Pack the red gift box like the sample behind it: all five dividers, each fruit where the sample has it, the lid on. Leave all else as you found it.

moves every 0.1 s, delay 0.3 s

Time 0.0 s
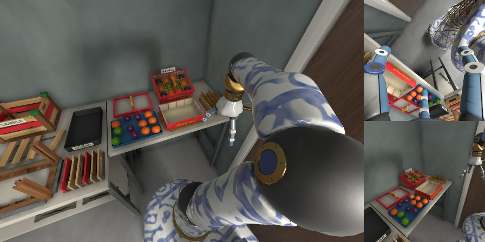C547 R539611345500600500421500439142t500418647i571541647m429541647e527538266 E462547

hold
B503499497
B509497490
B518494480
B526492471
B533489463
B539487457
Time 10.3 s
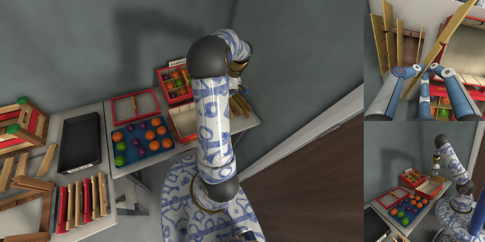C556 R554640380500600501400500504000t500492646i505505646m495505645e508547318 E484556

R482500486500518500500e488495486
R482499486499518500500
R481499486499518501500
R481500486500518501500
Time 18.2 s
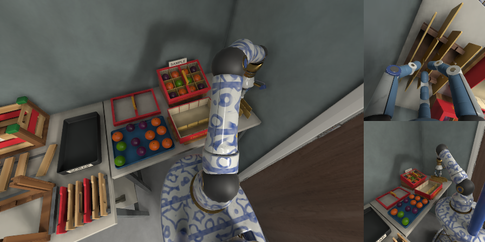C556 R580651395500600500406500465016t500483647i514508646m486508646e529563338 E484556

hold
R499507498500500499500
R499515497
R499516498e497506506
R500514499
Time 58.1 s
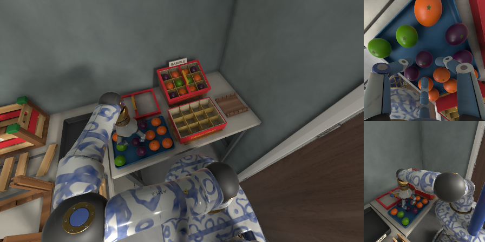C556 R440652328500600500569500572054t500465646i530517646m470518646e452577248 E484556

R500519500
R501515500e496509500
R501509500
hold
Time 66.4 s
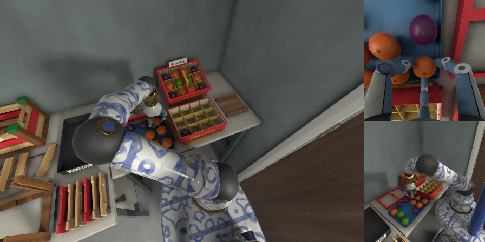C556 R462660359499600500525500597044t500470646i527515646m474515646e455568283 E484556

R511466498500499500500e512484493
R524475497500498500500e513484495
R536484495500497500500e514483498
R545493494500497499500e515484501
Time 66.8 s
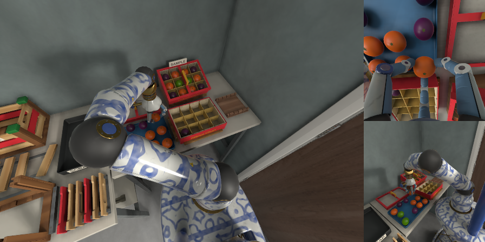C556 R464647358499600500524500597044t500470646i527515646m474515646e459562280 E484556

R548500494500496499500e515486505
R547504494500496499500e514488508
R539511495500497499500e509493510
R525522497
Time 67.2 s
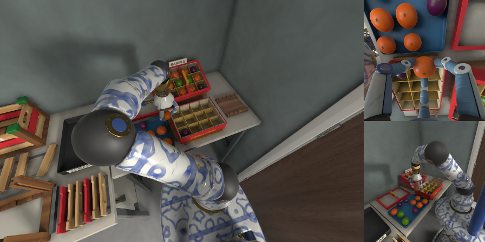C556 R482643356499600500519500598044t500470646i527515646m474515646e466555280 E484556

R513526499i491494497m507495497
R505522500
R502515499
hold
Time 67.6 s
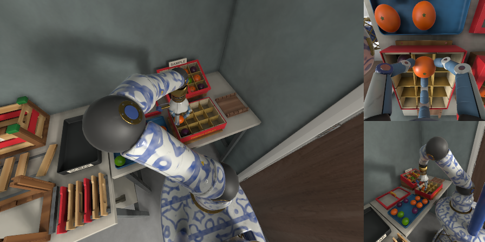C556 R494651354499600500516500599044t500470646i527515646m474515646e468554285 E484556

hold
hold
Rt500503499i495497499m504498499
R500499501t500499500i499500500m501500500
Ri501500500m499500500
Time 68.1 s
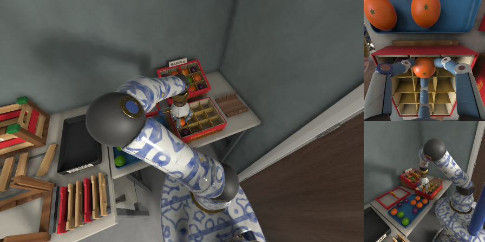C556 R495655354500600500516500599044t500470646i527515646m474515646e467555287 E484556

R499498500t500499500i501501500m498501500
R497489499500499500500t500498500i502501500m498501500
R491480500m497502500
R476484500500498500500t500498500i502501500e496502485
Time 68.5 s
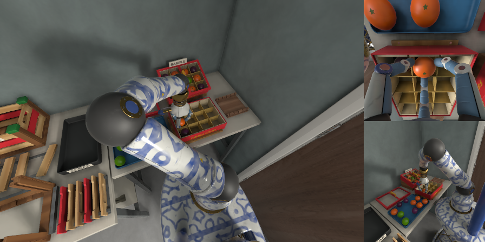C556 R495655354500600500516500599046t500469646i527516646m473515646e467555287 E484556

R461492499500496500500t500498500e490507485
R451497498500495500500e488509486
R447499498499494500500e488511488
R446500499500494501500e488512491
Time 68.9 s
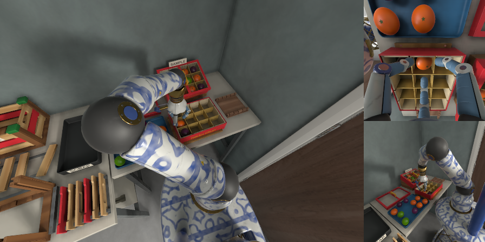C556 R487648354500600500514500599052t500466646i529517646m471517646e466555280 E484556

R446501499500495501500e488512493
R448502498500495501500e489513496
R453504499500495501500e489514498
R466508499500497501500
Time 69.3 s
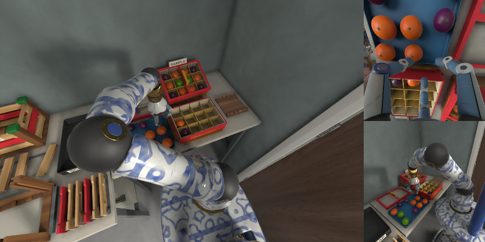C556 R464648354500600500505500600053t500465646i530517646m470517646e460561276 E484556

R480511500500498501500
R492507500
R498502500
hold
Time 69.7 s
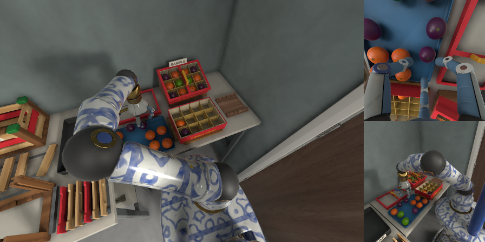C556 R446650353501600500499500600053t500465646i530517646m470517646e456566276 E484556

hold
R500510501500500501500
R501520502
R501521501
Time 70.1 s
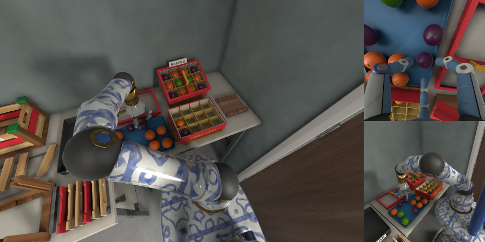C556 R444652353500600500498500600053t500465646i530517646m470517646e456566276 E484556

R501516500
R500509500
hold
hold
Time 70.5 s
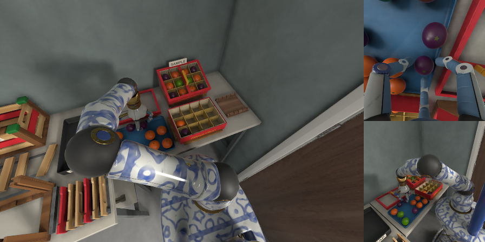C556 R444660354499600500498500600053t500465646i530517646m470517646e454569278 E484556

hold
Rt500505500i495497500m504498500
Rt500510500i491495500m509495500
Rt500511500i490494500m510495500
Rt500505500i496498500m504498500
Rt500501498i496497497m503498498
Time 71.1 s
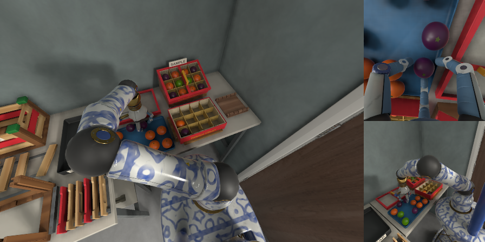C556 R444661354499600500498500600048t500468646i528516647m472516646e454569278 E484556

Rt500504497i492495495m507496496
Rt500504498i493496497m506496497
Rt500505498i493496497m506497497
R500494500t500506498i492496497m507496497
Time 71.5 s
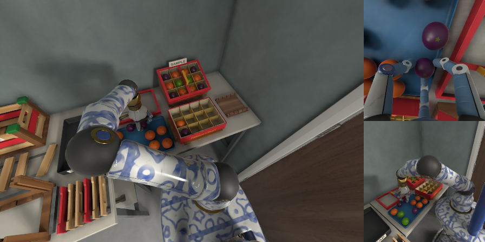C556 R444661354499600500498500600041t500471646i525514647m475514646e454569278 E484556

R500484500t500507498i491495497m509496497e503496496
R502473500e506491494
R504464501e510486495
R514465505500499500500m508495497e512484500
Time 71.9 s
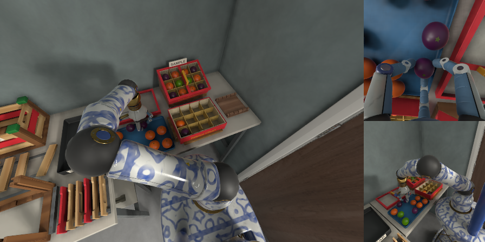C556 R444659354499600500498500600040t500471646i524514646m475514646e454568277 E484556

R527476509500498500500e512485505
R538487513500498500500e512487511
R545495515500498499500e511489516
R549499516500497499500e511490519
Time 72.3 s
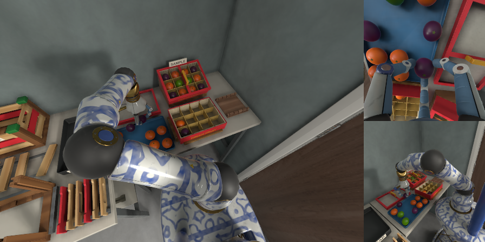C556 R449645355499600500497500600040t500472646i524514646m476514646e459561277 E484556

R549500516500497500500e512491520
R548501516500498500500e512493522
R547503515500498499500e511495523
R539510513500498499500e508499522
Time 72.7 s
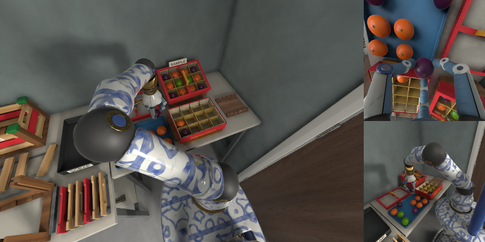C556 R469643361499600500493500600040t500472646i524514646m476514646e465556285 E484556

R527521508e502505520
R515525504500499499500
R505523501
R501516500
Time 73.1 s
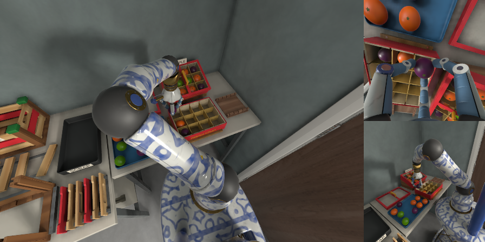C556 R488647367499600500490500600040t500472646i524514646m476513646e468556295 E484556

hold
hold
hold
Rt500504499i496497498m504498499
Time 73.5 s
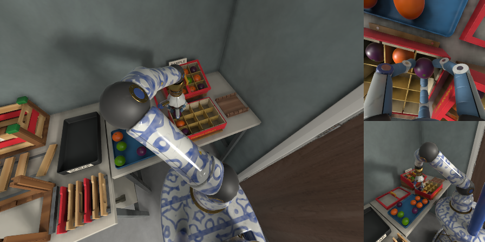C556 R491655368500600500489500599039t500471646i524514646m476513645e468558298 E484556

Rt500499500i500499500m500500501
Ri501501500m499501500
R500498500t500499500i501501500m498501500
R500489500t500499500i501502500m497501500
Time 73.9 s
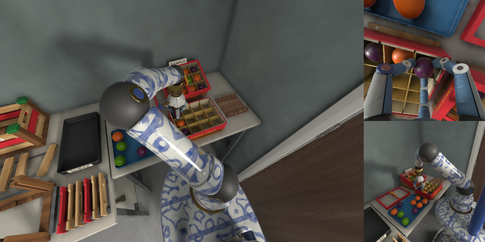C556 R490655368500600500489500599041t500471646i525513646m476513645e467558298 E484556

R499481500t500497500i504502500m496502500
R500487500t500497500i504502500m497502501
R500496500i503502500m497502501
R500499500t500498500m498502501
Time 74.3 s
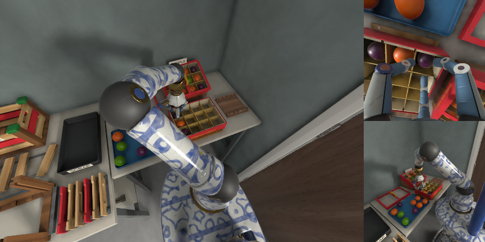C556 R490651368500600500489500599045t500468646i527515646m474514645e469556296 E484556

hold
R498499499t500497500i503502500m497502500
R490497496500502500500t500496500i504502500m496503500e495502492
R480495491500503500500e492502485
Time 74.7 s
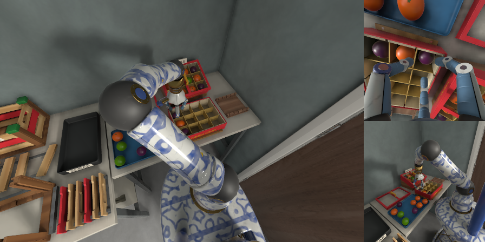C556 R490650368500600500489500599052t500466646i530517646m471517646e469556296 E484556

R468496485500504500500e490503478
R460499482500505500500e488505474
R456500480500506500500e488506474
R455500480500506500500e489507475
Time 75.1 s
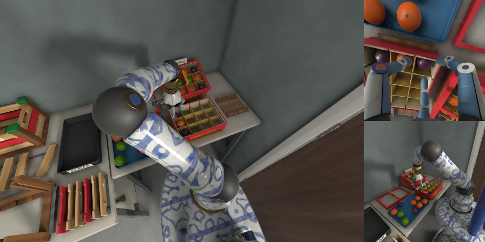C556 R482648364500600500494500600060t500462646i533519646m467519646e466557289 E484556

R456500480500506501500e489508476
R456500480500506501500e490509478
R456500480500505501500e491510480
R456500480500505501500e492511481
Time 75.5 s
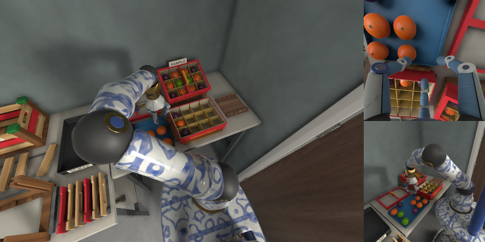C556 R462648355500600500503500600060t500462646i533519646m467519646e460560278 E484556

R455499480500506501500e492511483
R455500480499506500500e492511486
R456500481499506500500e492512488
R457500481500506501500e492513489
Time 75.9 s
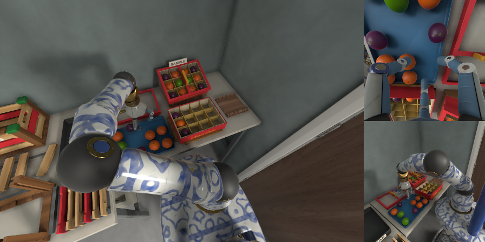C556 R442648347500600500512500599061t500462646i533519646m467519646e456565269 E484556

R458502481500505501500e492513491
R463504483500504501500e493513494
R474508488500503501500
R486510494500502501500
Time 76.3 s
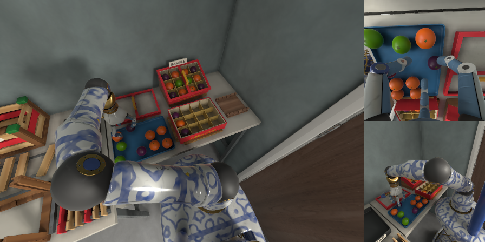C556 R422648338500600500521500598061t500462646i533519646m467519646e452571264 E484556

R494506498
hold
hold
R501500500
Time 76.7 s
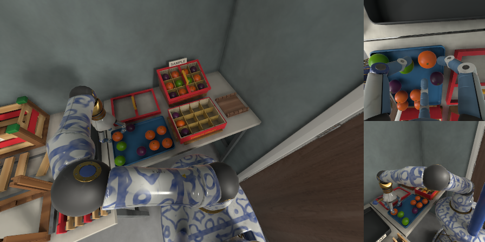C556 R414651335500600500524500597061t500462646i533519646m467519646e451575263 E484556

R501502501
R501511504
R501520507
R500521506
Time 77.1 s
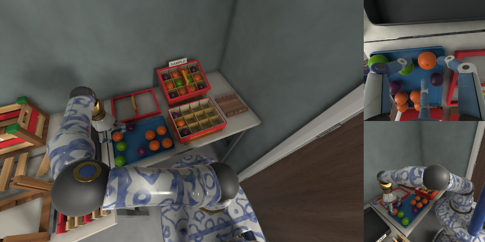C556 R414652335499600500524500597061t500462646i533519646m467519646e450575263 E484556

R501516502
R501509500500500500500
hold
hold
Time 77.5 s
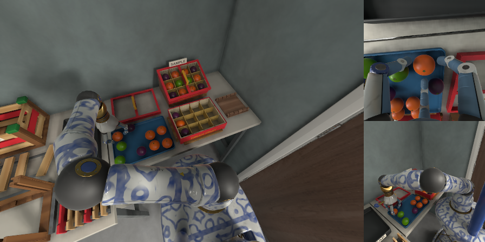C556 R414660337500600500524500597061t500462646i533519646m467519646e448578265 E484556

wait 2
Rt500502500i498499500m502499500
Rt500508500i493496500m506496500
Rt500511500i490495500m510494500
Rt500511500i490495500m509494500
Rt500499500i499500500m500499500
